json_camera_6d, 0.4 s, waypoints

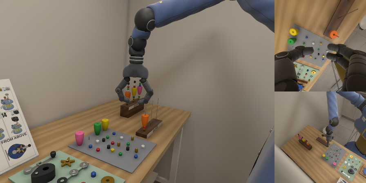R -15 51 797, -6 97 22, 100 8 -6, 38, tips 0 -31 159, 15 30 160, -15 29 160. Base. Camera 393, 7 -97 -22
{"arm": {"position": [-0.015, 0.051, 0.797], "rotation": [0.076, -0.214, 0.974, 0.995, 0.077, -0.061], "gripper": 0.038, "thumb": [0.000, -0.031, 0.159], "index": [0.015, 0.030, 0.160], "middle": [-0.015, 0.029, 0.160]}, "base": [0.000, 0.000, 0.000]}

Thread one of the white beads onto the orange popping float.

{"arm": {"position": [-0.059, 0.100, 0.784], "rotation": [-0.351, -0.230, 0.908, 0.934, -0.016, 0.357], "gripper": 0.038, "thumb": [0.000, -0.031, 0.159], "index": [0.015, 0.030, 0.160], "middle": [-0.015, 0.030, 0.160]}, "base": [0.000, 0.000, 0.000]}
